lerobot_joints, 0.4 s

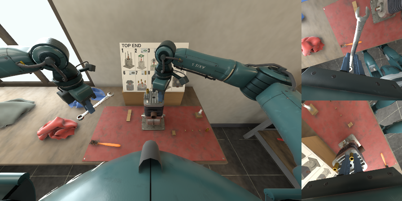R joints 85 22 -79 95 -94 99 6, 455 -51 255, 0 0 -100, -92 40 0, 12. L joints 109 62 -99 126 -80 91 31, 360 238 287, 1 1 -100, -53 -85 -1, 12. Torso joints 449. Base. Head 0 46. Camera 110 0 592, 70 0 -72, 0 -100 0
{"right_j1.pos": 85.0, "right_j2.pos": 21.8, "right_j3.pos": -79.2, "right_j4.pos": 94.6, "right_j5.pos": -93.9, "right_j6.pos": 99.3, "right_j7.pos": 5.6, "right_grip.pos": 11, "left_j1.pos": 108.5, "left_j2.pos": 62.4, "left_j3.pos": -99.2, "left_j4.pos": 125.9, "left_j5.pos": -79.6, "left_j6.pos": 91.2, "left_j7.pos": 31.0, "left_grip.pos": 11, "t1.pos": 449.2, "forward.pos": 0.0, "left.pos": 0.0, "turn_left.pos": 0.0, "pan.pos": -0.1, "tilt.pos": 45.9}

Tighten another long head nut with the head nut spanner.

{"right_j1.pos": 84.0, "right_j2.pos": 22.1, "right_j3.pos": -77.9, "right_j4.pos": 95.4, "right_j5.pos": -95.1, "right_j6.pos": 99.7, "right_j7.pos": 58.0, "right_grip.pos": 0, "left_j1.pos": 108.5, "left_j2.pos": 62.4, "left_j3.pos": -99.1, "left_j4.pos": 125.9, "left_j5.pos": -79.6, "left_j6.pos": 91.2, "left_j7.pos": 31.0, "left_grip.pos": 0, "t1.pos": 449.3, "forward.pos": 0.2, "left.pos": 0.0, "turn_left.pos": 0.0, "pan.pos": -0.1, "tilt.pos": 45.9}
